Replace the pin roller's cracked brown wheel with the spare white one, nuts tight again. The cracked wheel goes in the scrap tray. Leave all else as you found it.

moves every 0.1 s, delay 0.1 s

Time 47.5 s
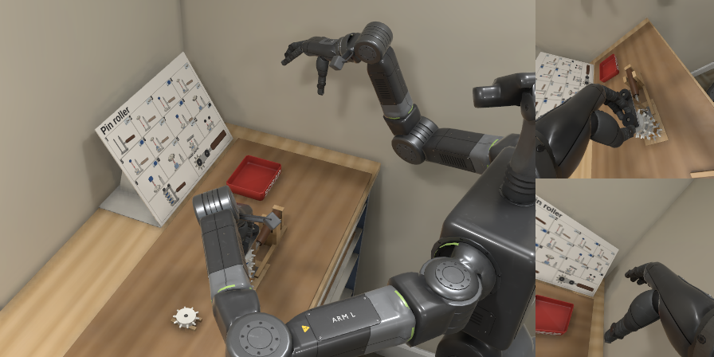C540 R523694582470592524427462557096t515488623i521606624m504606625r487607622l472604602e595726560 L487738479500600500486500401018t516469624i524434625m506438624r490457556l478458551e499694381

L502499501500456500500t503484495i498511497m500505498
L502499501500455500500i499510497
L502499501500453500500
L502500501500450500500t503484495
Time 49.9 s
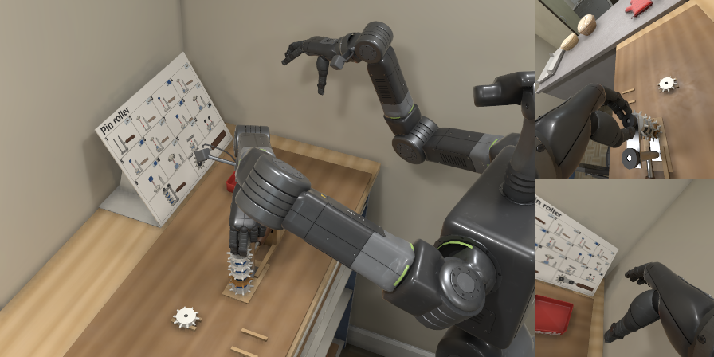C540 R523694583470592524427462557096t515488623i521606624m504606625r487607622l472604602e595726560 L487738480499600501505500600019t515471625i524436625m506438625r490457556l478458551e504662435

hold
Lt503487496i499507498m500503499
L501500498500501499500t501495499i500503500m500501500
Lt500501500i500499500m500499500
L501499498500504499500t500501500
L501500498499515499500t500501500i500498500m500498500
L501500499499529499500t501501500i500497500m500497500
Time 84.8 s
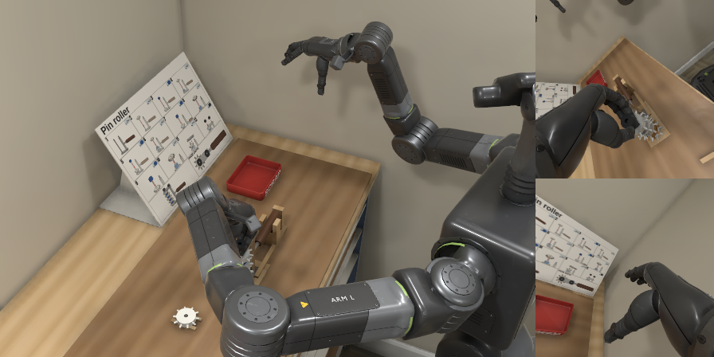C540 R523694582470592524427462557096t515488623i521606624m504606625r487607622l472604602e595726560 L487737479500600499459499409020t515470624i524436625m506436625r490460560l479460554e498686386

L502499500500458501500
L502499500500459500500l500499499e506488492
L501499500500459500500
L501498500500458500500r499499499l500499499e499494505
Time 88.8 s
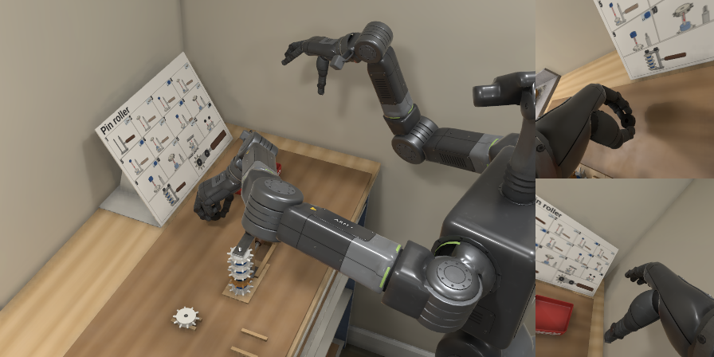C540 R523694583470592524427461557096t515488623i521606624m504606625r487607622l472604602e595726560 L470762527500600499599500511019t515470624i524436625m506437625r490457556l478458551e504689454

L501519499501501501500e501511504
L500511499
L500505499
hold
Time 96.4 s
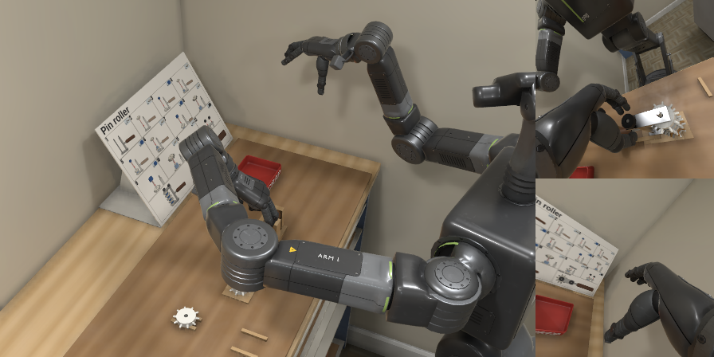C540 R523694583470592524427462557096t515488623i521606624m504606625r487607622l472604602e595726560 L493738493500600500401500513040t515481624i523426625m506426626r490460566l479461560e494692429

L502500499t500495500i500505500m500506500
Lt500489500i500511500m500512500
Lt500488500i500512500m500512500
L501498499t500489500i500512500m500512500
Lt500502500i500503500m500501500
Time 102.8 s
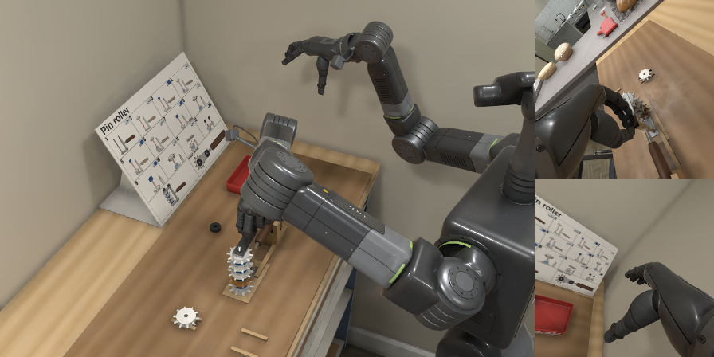C540 R523694583470592524427462557096t515488623i521606624m504606625r487607622l472604602e595726560 L493738493499600500530500595019t514471624i524437625m506439625r490457556l478458551e506664444

L500499499500487499500
hold
Lt504487496i498509497m500503498
L501499499t504488497i498508498m500502499
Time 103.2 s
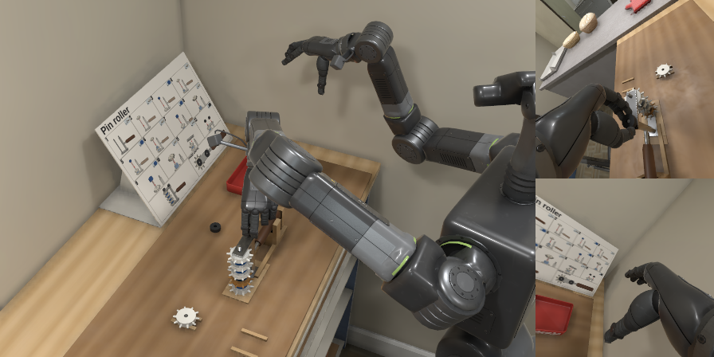C540 R523694583470592524427462557096t515488623i521606624m504606625r487607622l472604602e595726560 L493738493500600500505500600019t515471625i524436625m506439625r490457556l478458551e509662448

Lt503492498i499505498
Lt500498500i500501500m500501500
L501499499500501500500t500501500i501500500m500499500
Lt500501500i500499500
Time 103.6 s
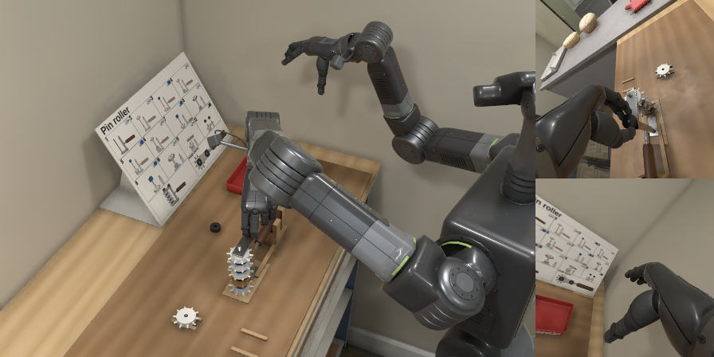C540 R523694583470592524427462557096t515488623i521606624m504606625r487607622l472604602e595726560 L493738493500600500505500600021t515472625i524435626m506439625r490457556l478458551e509662448

L500499499500505500500t500502500i500498500m500498500
L500499499500518500500t500502500i500497500m500497500
L500499499500532500500t500506500i500494500m500491500r500501502l500501501
L501499499500543500500t500504500i500496500m500490500r500502504l500502505e501486486
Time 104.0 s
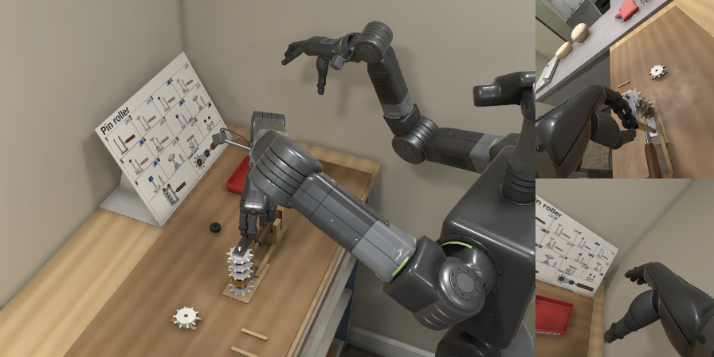C540 R523694583470592524427462557096t515488623i521606624m504606625r487607622l472604602e595726560 L493738493500600500522500598026t515475625i524433626m506436625r490457556l478459551e509661448

L501499499500551500500t500502500r500501503l500501504
L501499498500554500500m500498500r500501506l500501503
L501499499500555500500m500501500l501501504e488497463
L501499499501554500500m500502500r500501505l501501504
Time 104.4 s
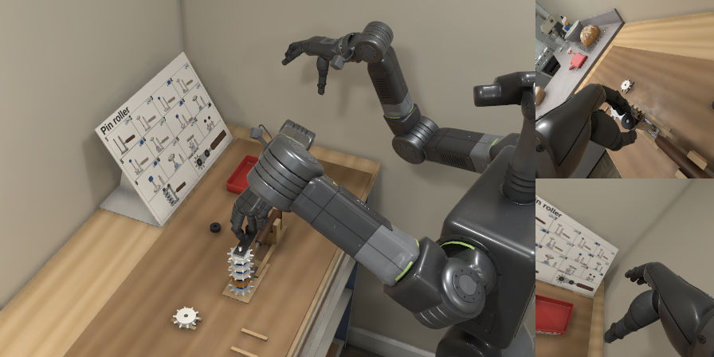C540 R523694583470592524427462557096t515488623i521606624m504606625r487607622l472604602e595726560 L493738493500600499581500559034t515478625i524430626m506427625r490459561l478460555e509656439

L500499499501555500500r500501503l501500504
L501498499500555500500r500500502l500500502e484512447
L501499499500555500500
L501499499500554500500
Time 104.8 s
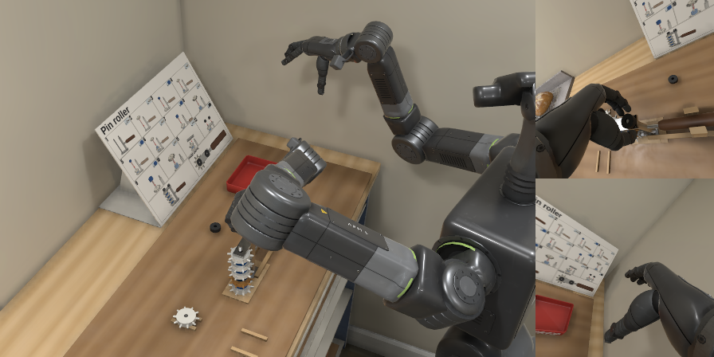C540 R523694583470592524427462557096t515488623i521606624m504606625r487607622l472604602e595726560 L493738493500600499599500486034t515478625i524430626m506429625r490460566l479461559e503658420

L500499499501553500500
L500499499501550500500e498517456
L500499499501546500500
L500498500500542500500
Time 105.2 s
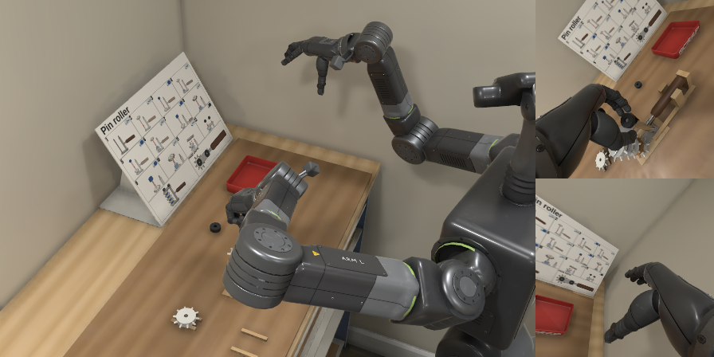C540 R523694582470592524427462557096t515488623i521606624m504606625r487607622l472604602e595726560 L493738493499600500564500423034t515478625i524430626m506429625r490460566l478461559e500666400

L500499500500538499500
L500499501500536499500e494525488
L500499500501537500500e491536492
L500500499500539500500
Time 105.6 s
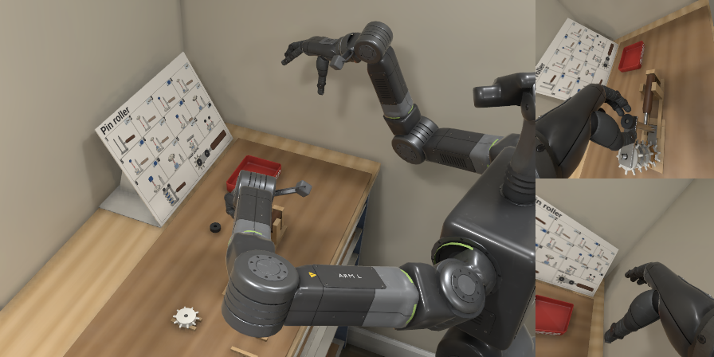C540 R523694582470592524427462557096t515488623i521606624m504606625r487607622l472604602e595726560 L493738493500600499515500401034t515478625i524429626m506429625r490460566l478461559e499672393

L500500499500540500500
L501499500500544500500
L502499501500548500500
L502499501500551500500
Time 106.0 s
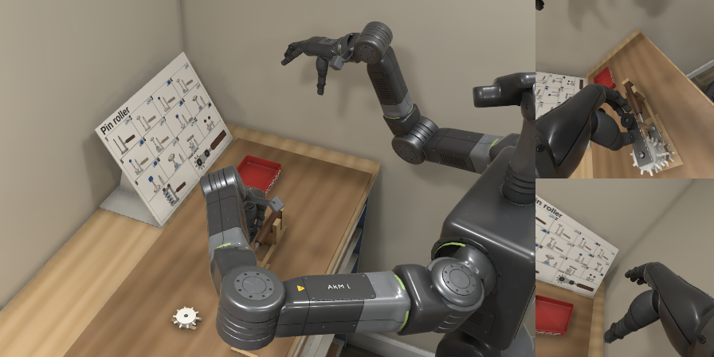C540 R523694582470592524427462557096t515488623i521606624m504606625r487607622l472604602e595726560 L493738492500600500457499409034t515478625i524430626m506429625r490460566l478461559e496684395

L502499501500554500500e494510546
L501499500500554500500
L501499500500555500500
L502499500499550500500e504501549
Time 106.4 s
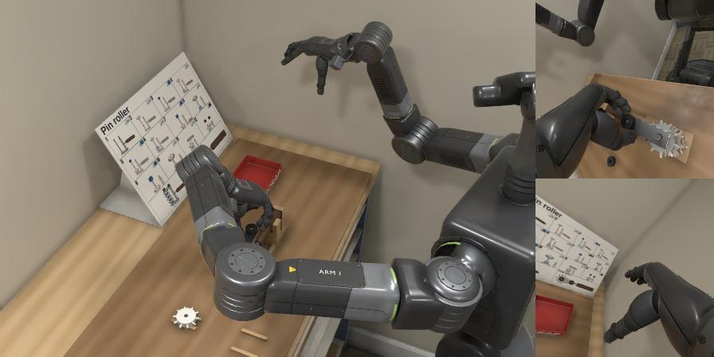C540 R523694582470592524427462557096t515488623i521606624m504606625r487607622l472604602e595726560 L493738493500600501407500463033t515478625i524430626m506429625r490460566l478461559e493689412

L502499500499542501500
L501499500499527501500
L501499499499513501500
hold
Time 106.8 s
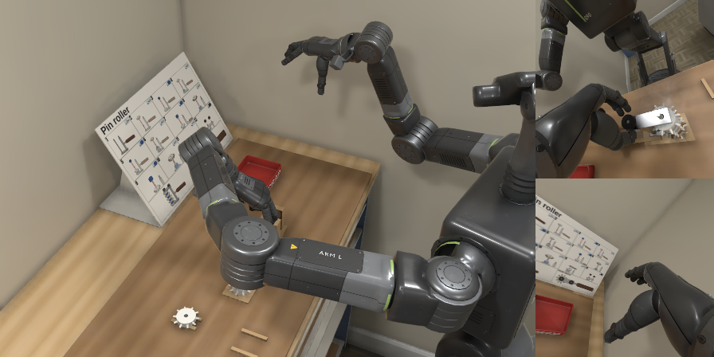C540 R523694583470592524427462557096t515488623i521606624m504606625r487607622l472604602e595726560 L493738493501600500401501512033t515478625i524430626m506429625r490460566l478461559e494689428

hold
hold
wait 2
L500500500
hold
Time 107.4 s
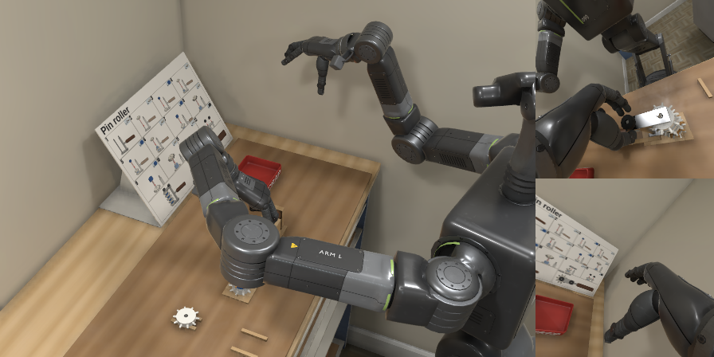C540 R523694583470592524427462557096t515488623i521606624m504606625r487607622l472604602e595726560 L493738493500600500401500514033t515478625i524430626m506429625r490460566l478461559e494689429

hold
L501499500
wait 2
L502498499501499500500t500495500i500505500m500504500
Lt500489500i500506500m500510500
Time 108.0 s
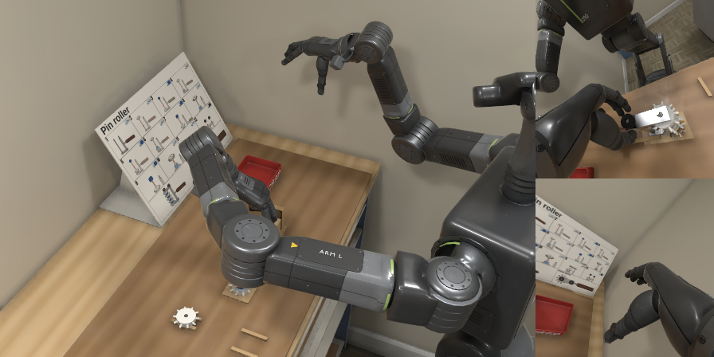C540 R523694583470592524427462557096t515488623i521606624m504606625r487607622l472604602e595726560 L493738493500600500401500514033t515478625i524430626m506429625r490460566l478461559e494689429

L501498499500499500500t500491500i500507500m500511500
L501498500500496500500t500497500i500507500m500505500
L501499500500485501500t500495498i499503499e498498488
L501499499500471501500t501488496i499504498m500504497r500500499l500500499
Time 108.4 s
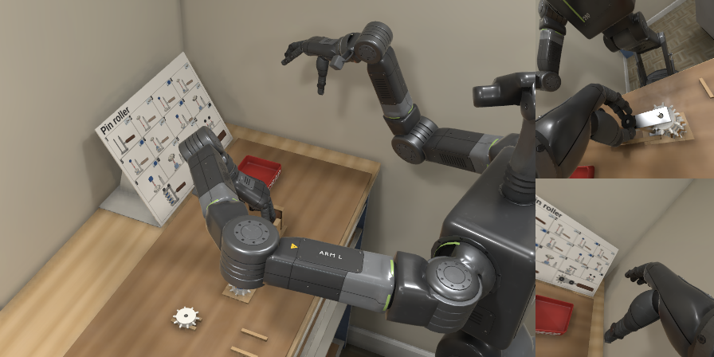C540 R523694583470592524427462557096t515488623i521606624m504606625r487607622l472604602e595726560 L493738493500600500401500511022t515472626i524436626m506436626r490460566l478461559e494689428

L501499499500458500500t502484496i499505498m500505498r500500497l501500497e496497461
L501499499501450500500t502486496i499506498
L501498499501446500500t503485496i499507498m500506498r500500497l501499497
L501498499501445500500t503484496i498508498m500507497r500500497l501499497e504493451
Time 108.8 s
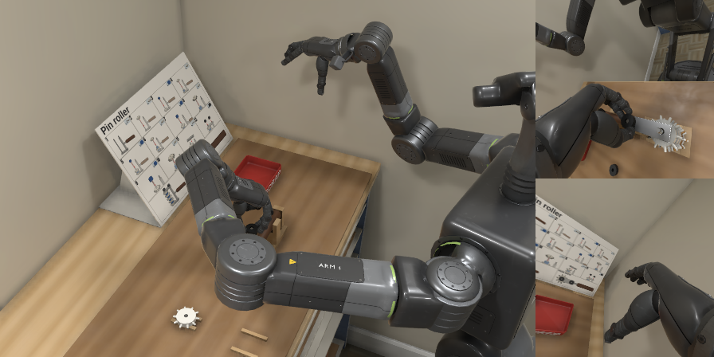C540 R523694582470592524427462557096t515488623i521606624m504606625r487607622l472604602e595726560 L493738493499600499409499459020t514471624i524436626m506436626r490460563l479461557e493688414

L501498500501446500500t504483495m499508496
L502498500501448500500i498509498r500500497l500500498e509480464
L502498500501453500500r500500497l500500498
L502498500501458500500m500507497l500500498
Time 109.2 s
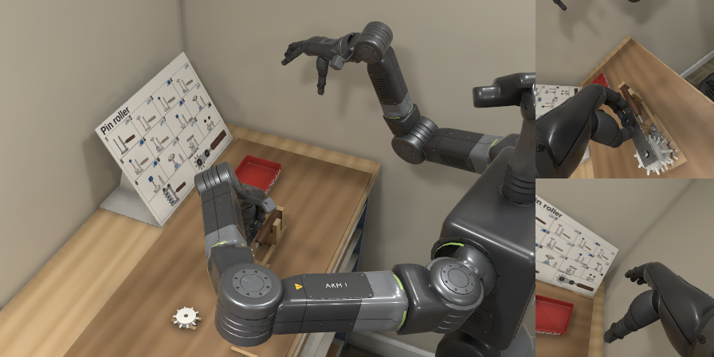C540 R523694582470592524427462557096t515488623i521606624m504606625r487607622l472604602e595726560 L493738493500600499462499407019t515470624i524435626m506437625r491460560l479460554e495684396

L502498500501461500500e507479492
L502498500500462500500r499499498l500499499
L502498500500462500500e501493504
L501498501500461500500e497504509
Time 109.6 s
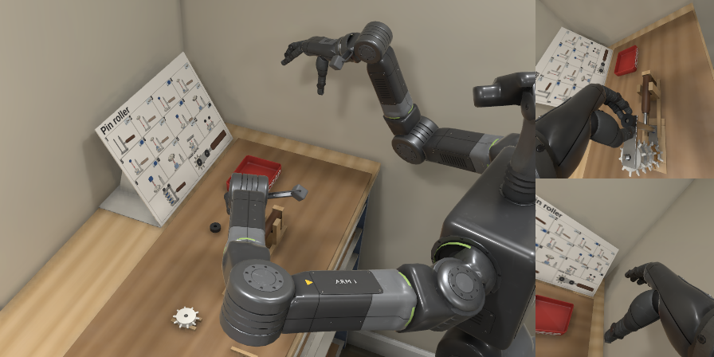C540 R523694582470592524427462557096t515488623i521606624m504606625r487607622l472604602e595726560 L493738493500600500518500402019t515470624i524435626m506437625r490460558l479460552e498675392

L501499501500457500500i498509497r500499499l500499499
L501498501500454500500
L501498500500450501500
L501498501499446501500r500498499
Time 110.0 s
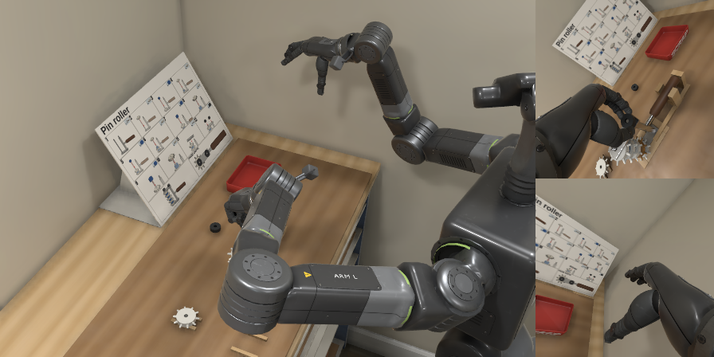C540 R523694582470592524427462557096t515488623i521606624m504606625r487607622l472604602e595726560 L493738493501600501569500428019t515470624i524435626m506437625r490458556l478459551e497674398

L501498501499445500500e501488555
L501498500499444500500
L501498500499444500500e506495554
L502498500499444500500e509496551
